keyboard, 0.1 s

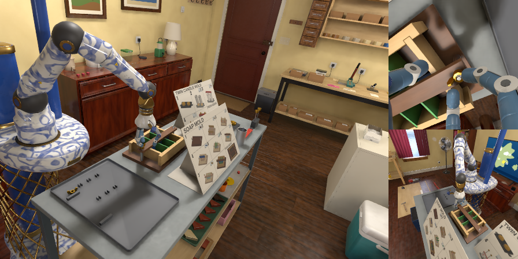R -151 588 924, 0 100 1, -100 0 -1, 41, tips 0 -44 147, 18 11 146, -18 10 147. Base. Camera 1549, 6 47 88, 99 -13 0

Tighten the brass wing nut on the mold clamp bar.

> f5 q1 x1
